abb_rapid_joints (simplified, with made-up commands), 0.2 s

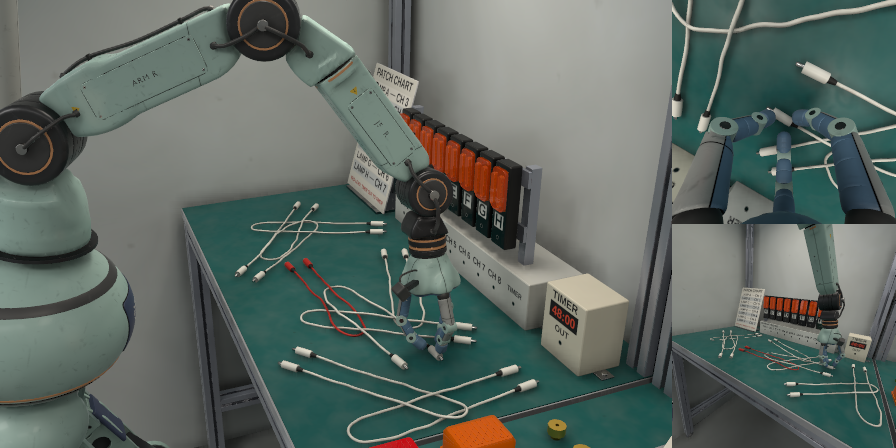R joints 18 52 85 -13 32 -101, 523 -225 26, 1 -18 -98, -7 98 -18, 23, tips 0 -20 147, 17 10 146, -17 10 146. Torso joints 280. Base. Camera 23 -1136 681, 32 86 -40, 94 -35 -2
MoveAbsJ [18.1,52.3,85.0,-13.3,32.2,-101.1], v10, fine, tool0;
g_MoveTo 23.3;
Set_thumb [0.0,-19.9,146.8];
Set_index [16.9,9.8,146.3];
Set_middle [-16.9,9.8,146.3];
Set_torso [279.8];
Set_base [0.0,0.0,0.0];

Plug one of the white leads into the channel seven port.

MoveAbsJ [18.1,53.0,84.8,-13.5,31.8,-100.8], v30, fine, tool0;
g_MoveTo 23.5;
Set_thumb [0.0,-19.5,146.1];
Set_index [17.1,10.0,146.4];
Set_middle [-17.2,10.0,146.5];
Set_base [0.1,0.0,0.0];
